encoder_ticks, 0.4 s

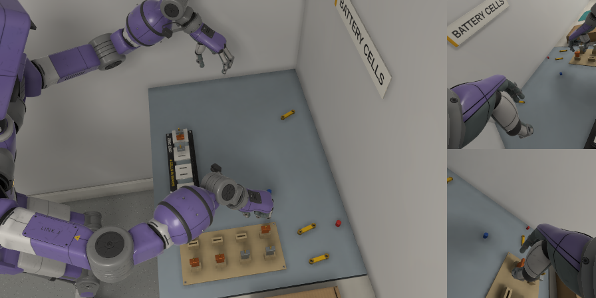R joints 111 29 -93 66 -119 53 -132, 704 -155 113, -1 1 -100, 100 0 -1, 23, tips 15 21 125, 15 73 126, 6 44 74, -10 40 66. L joints 96 36 -25 76 57 -92 -8, 644 271 291, 0 0 -100, -91 42 0, 59, tips 15 -10 124, 24 -84 125, 7 -84 125, -10 -40 66. Torso joints 395. Base. Camera 573 -674 1179, 5 58 -82, 99 -14 -4
3314,2379,987,2794,689,2650,541,23,15,21,125,15,73,126,6,44,74,-10,40,66,3139,2455,1759,2910,2698,996,1956,59,15,-10,124,24,-84,125,7,-84,125,-10,-40,66,395,0,0,2048

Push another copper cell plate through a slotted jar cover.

3298,2364,999,2687,736,2605,440,23,15,21,125,15,73,126,6,44,74,-10,40,66,3139,2455,1759,2910,2698,996,1956,59,15,-10,124,24,-83,125,6,-83,125,-10,-40,66,395,0,0,2048
